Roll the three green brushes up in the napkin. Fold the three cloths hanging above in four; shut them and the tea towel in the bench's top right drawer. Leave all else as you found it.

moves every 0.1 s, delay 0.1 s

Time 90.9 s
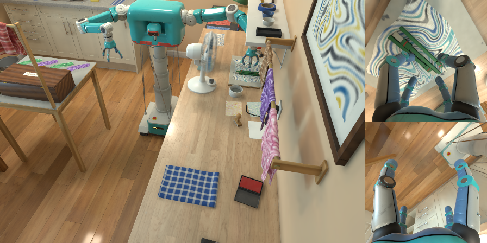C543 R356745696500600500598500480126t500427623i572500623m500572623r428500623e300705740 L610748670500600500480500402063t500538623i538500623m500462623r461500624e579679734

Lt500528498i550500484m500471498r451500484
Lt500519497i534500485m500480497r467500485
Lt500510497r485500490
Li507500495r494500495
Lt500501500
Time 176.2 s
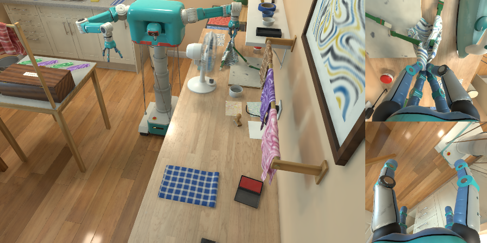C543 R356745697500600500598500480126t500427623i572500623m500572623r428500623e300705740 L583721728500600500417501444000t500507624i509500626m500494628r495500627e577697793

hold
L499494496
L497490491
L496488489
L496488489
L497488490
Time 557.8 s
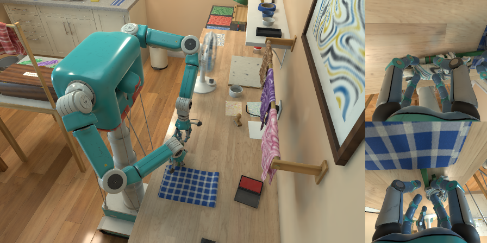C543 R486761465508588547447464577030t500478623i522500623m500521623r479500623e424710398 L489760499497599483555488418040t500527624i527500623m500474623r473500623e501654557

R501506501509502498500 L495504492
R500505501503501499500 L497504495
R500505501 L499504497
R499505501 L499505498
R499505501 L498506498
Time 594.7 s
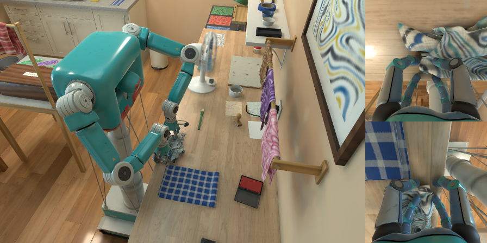C543 R464770470500600500445500583036t500475623i525500623m500525623r475500623e427714408 L474771513500600500555500417036t500525623i525500623m500475623r475500623e499670562

Rt500505500i495500500m500496500r505500500 Lt500495500i495500500m500505500r505500500
Rt500505500i495500500m500496500r505500500 Lt500495500i495500500m500505500r505500500
Rt500505500i495500500m500496500r505500500 Lt500495500i495500500m500505500r505500500
Rt500505500i495500500m500496500r505500500 Lt500495500i495500500m500505500r505500500
Rt500505500i495500500m500496500r505500500 Lt500495500i494500500m500505500r505500500
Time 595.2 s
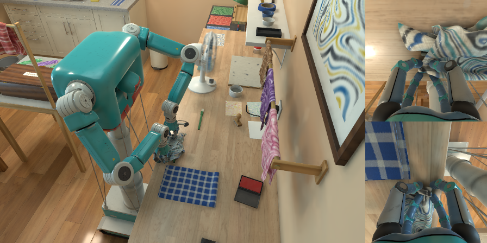C543 R464770470500600500445500583022t500483623i518500623m500519623r482500623e427714408 L474771513500600500555500417021t500517623i517500623m500483623r482500623e499670562

Rt500505500i495500500m500496500r505500500 Lt500495500i494500500m500505500r505500500
Rt500505500i495500500m500496500r505500500 Lt500495500i494500500m500506500r506500500
Rt500505500i495500500m500496500r505500500 Lt500495500i494500500m500506500r506500500
Rt500505500i495500500m500495500r505500500 Lt500495500i494500500m500506500r506500500
Rt500506500i495500500m500495500r505500500 Lt500494499i493500499m500506499r506500499
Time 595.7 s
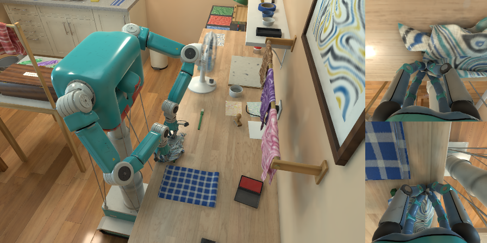C543 R464770470500600500445500583010t500491623i511500623m500514623r489500623e427714408 L474771513500600500555500417007t500510624i510500624m500490624r489500624e499669562

Rt500506499i494500500m500495500r506500500 Lt500495499i491500500m500508500r507500499
Rt500502499i494500500m500495500r507500499 Lt500498499i495500500m500509501r509500501
Ri492500501m500494499r503500498 Lt500498498i497500497m500511499r510500500
Ri490500500m500492499 Lt500493497i490500496m500509496r512500497
Rt500503498i494500499m500490501 Lt500488495i482500492m500515491r514500490
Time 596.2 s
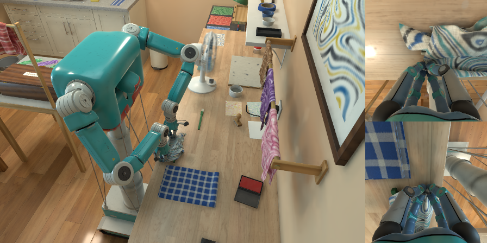C543 R464770470500600500445500583006t500491625i507500626m500510625r490500625e427714408 L474770513500600500555500417004t500511625i510500627m500493628r493500628e499669562

Rt500504498i496500497m500489500r504500498 Lt500484492i476500488m500521486r519500485
Rt500509496i487500494m500488492r511500495 Lt500483490i474500485m500524484r521500483
Rt500513493i479500489m500484486r517500491 Lm500524485
Rt500515491i474500485m500480483r521500487
Rr521500488 Lr521500486
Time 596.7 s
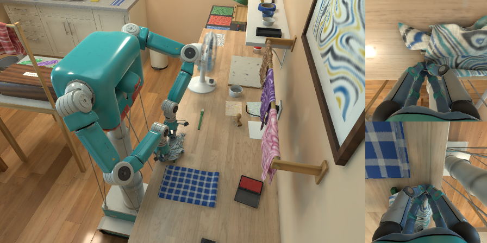C543 R464769470500600501444500583002t500492624i506500627m500508626r490500624e427714408 L473770513500600500555500417002t500509625i508500627m500493627r494500625e499669562

Ri476500486m500479486
hold
hold
hold
hold
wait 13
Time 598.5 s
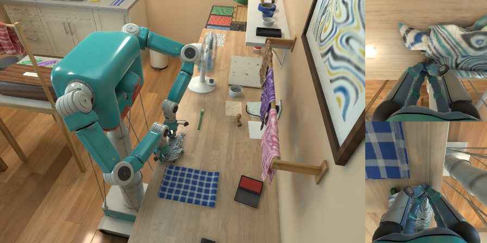C543 R464770470500600500445500583003t500492624i504500627m500508625r491500624e427714408 L473770513500600500555500417002t500509625i508500627m500493627r494500625e499669562

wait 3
R502500499 L501499501
R502496498 L502495502
R502493498 L502491502
R501490499 L501489501
R501489499 L501489501
R503488498 L503488502e503489501
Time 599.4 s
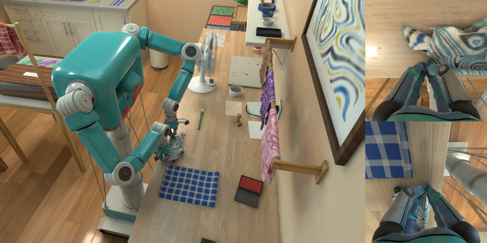C543 R465767469500600500445500583003t500492624i504500627m500508625r491500624e428713407 L474767514500600500555500417002t500509625i508500627m500493627r494500625e500667563

R505487497 L506487502e503487501
R507486497 L508485503
R509485497 L509484503
R510484497 L510484503
R511484496 L511484503
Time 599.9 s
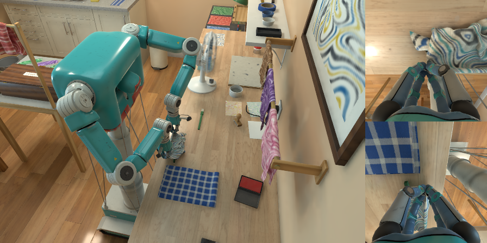C543 R468761468500600501445500583003t500492624i504500627m500508625r491500624e431711406 L478760514500600500555500417002t500509625i508500627m500493627r493500625e501660565

R510485495 L511485504
R506490496 L507490504
hold
hold
hold
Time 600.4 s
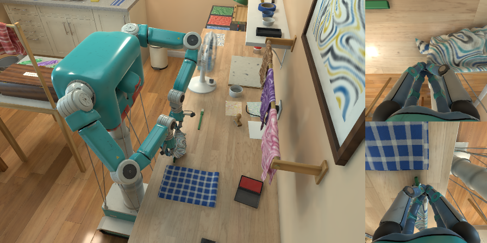C543 R472755467500600501445500583003t500492624i504500627m500508625r490500624e435708406 L482755515500600500555500417002t500509625i508500627m500493627r493500625e502655568

hold
hold
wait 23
R502493499499500499500 L502493502500500499500
R505487499499500498500e504498502 L505487503500500498500
R506484500499500498500 L507484504500500498500
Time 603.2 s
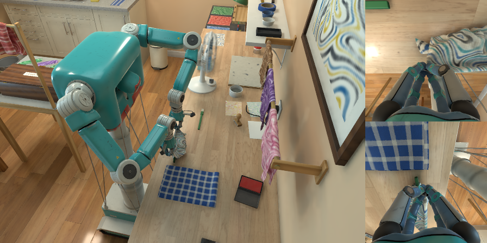C543 R473754467501600500444500583002t500492624i504500627m500508625r490500624e435708406 L482754515500600499555499417002t500509625i508500627m500493627r493500625e502654568

R506484500499500498500 L507484504500500498500
R506484499499500498500e511490497 L507484503500500497500
R506484499499500498500e514485495 L507484503500500497500
R506484499499500498500e513486496 L507484504
R507484500499500498500e513485496 L508484504500500498500
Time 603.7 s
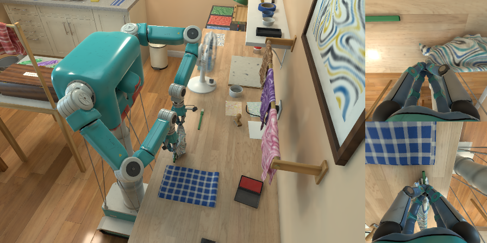C543 R477746468505600500444503583002t500492624i504500627m500508625r490500624e440704406 L486746516505600498555496417002t500509625i508500627m500493627r493500625e503647571

R507486499499500498500e515483496 L509485504500500497500
R509487498498501498500e513485497 L510486503500499497500
R512489497498501497500 L512489502500499497500
R515491497499500497500 L515490501500500497500e499491501
R517493497499500497500 L518493501500500497500e499491500
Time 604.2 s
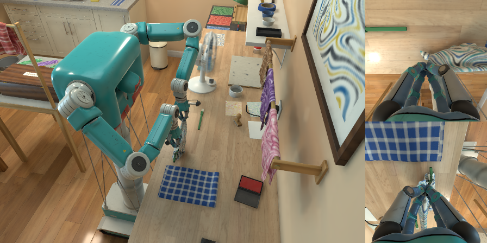C543 R482739468509600498445506583003t500492624i504500627m500508625r490500625e447697405 L492739516509600498555493417002t500509625i508500627m500493627r493500625e503641573

R519495496499500497500 L520494501500500497500e499494501
R520495496499500497500 L521494501500500497500
R519495496498501497500 L520495501500500497500
R519495496498501497500 L521495501500499497500
R518496496499500497500 L519495500500499497500
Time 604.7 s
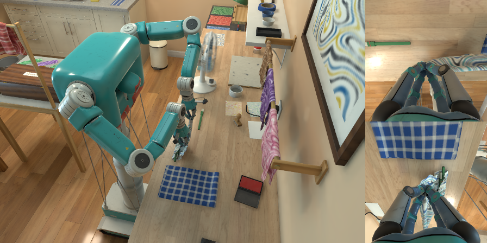C543 R492736467515599498445510583002t500492624i504500627m500508625r490500625e451694406 L502736515514599497554489417002t500509625i508500627m500493627r493500625e502638574

R511497496 L512496501
R504498497
hold
hold
hold
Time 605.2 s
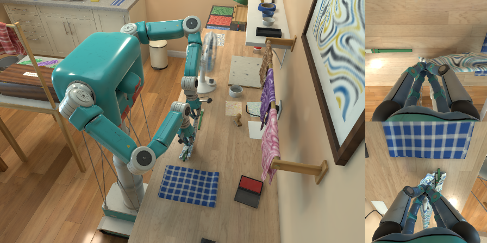C543 R498735467517598498445512583002t500492624i504500627m500508625r490500625e452692407 L507735515516599496554488417002t500509625i508500627m500493627r493500625e502638575

hold
hold
hold
hold
hold
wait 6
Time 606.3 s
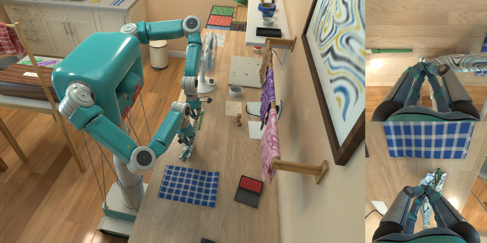C543 R498735467517598498445512583002t500492624i504500627m500508625r490500625e452692407 L507735515517599496554488417002t500509625i508500627m500493627r493500625e502638575

hold
hold
hold
hold
hold
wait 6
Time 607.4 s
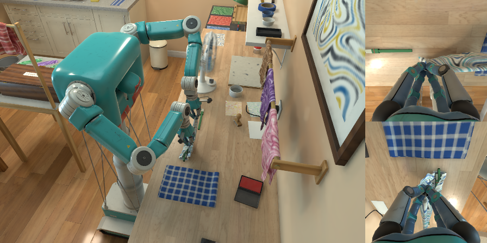C543 R498735467517598498445512583002t500492624i504500627m500508625r490500625e452692407 L507735515517599496554488417002t500509625i508500627m500493627r493500625e502638575

hold
hold
hold
hold
hold
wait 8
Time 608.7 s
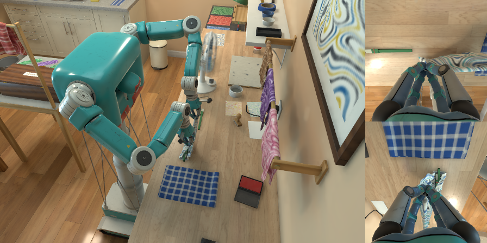C543 R498735467517598498445512583002t500492624i504500627m500508625r490500625e452692407 L507735515517599496554488417002t500509625i508500627m500493627r493500625e502638575

hold
hold
hold
hold
hold
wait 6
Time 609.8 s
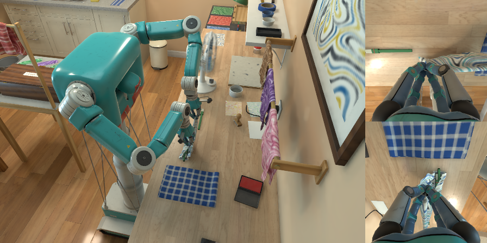C543 R498735467517598498445512583002t500492624i504500627m500508625r490500625e452692407 L507735515517599496554488417002t500509625i508500627m500493627r493500625e502638575

hold
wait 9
R506504497 L507504501500500499500
R513509496499501499500 L514508500500500498500
R516511495 L517511500
R516511495499500498500 L517511500500500498500
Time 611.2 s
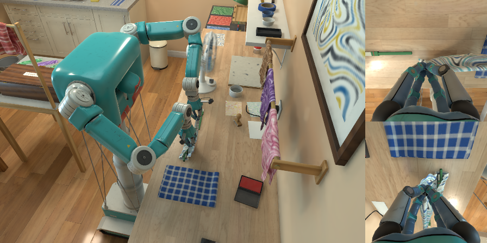C543 R501737466518598497445512583002t500492624i504500627m500508625r490500625e453692407 L510736514518598496554487417002t500509625i508500627m500493627r493500625e502639574

R516511495498500498500 L517510500
R516511495 L517510501500499498500
R517510496499500498500 L517510501
R517510496 L518510500501500498500
R516511495499500498500 L518510500501500498500
